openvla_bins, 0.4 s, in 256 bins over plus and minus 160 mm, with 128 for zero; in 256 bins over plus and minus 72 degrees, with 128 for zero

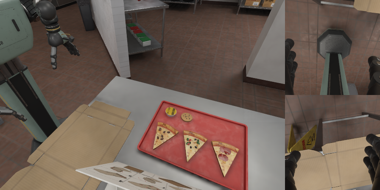R -533 135 620, 14 68 72, 45 -69 57, 117, tips 0 -69 146, 23 66 147, 0 66 147, -23 66 147. L -407 -190 846, 2 74 67, -38 63 -68, 126, tips 0 76 145, 23 -74 147, 0 -74 147, -23 -74 147. Base. Camera 1526, -3 -74 -67

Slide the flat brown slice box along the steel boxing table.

129 139 139 142 151 123 183 128 134 128 128 117 128 128 117 128 128 117 128 127 129 128 128 128 128 255 128 128 128 128 128 128 128 128 128 128 128 128 128 128 128
